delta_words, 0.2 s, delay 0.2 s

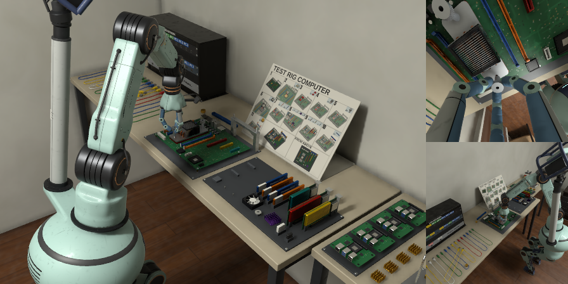R -144 824 1448, 0 100 -1, -43 -1 -90, 17, tips 0 -16 147, 15 9 147, -13 7 146. Base. Camera 891, 0 52 85, 100 0 0

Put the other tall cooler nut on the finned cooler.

R down 9 away 1 tipaway 0 close 15t501508496i490493495m505497497 B500500500
